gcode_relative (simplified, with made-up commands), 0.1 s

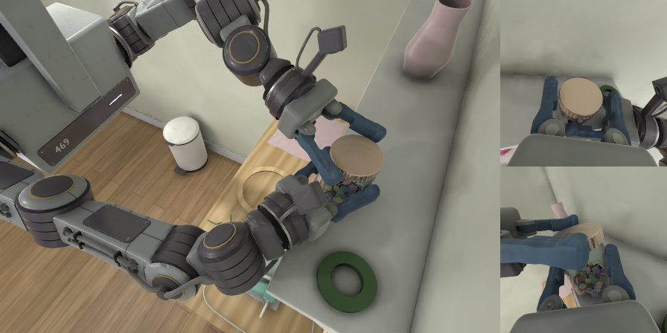R 635 23 1473, 42 91 0, 91 -42 0, 60. L 633 26 1516, 92 -27 -27, -28 -96 0, 72. Base. Camera 639 -200 1787, -32 46 -83, 87 50 -6

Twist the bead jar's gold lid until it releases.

T1 G91 G1 X0.0 Y0.0 Z0.0 A0.0 B0.0 C0.0 S51.1
T2 G91 G1 X0.0 Y1.0 Z0.3 A-0.1 B-0.2 C-8.2 S72.0
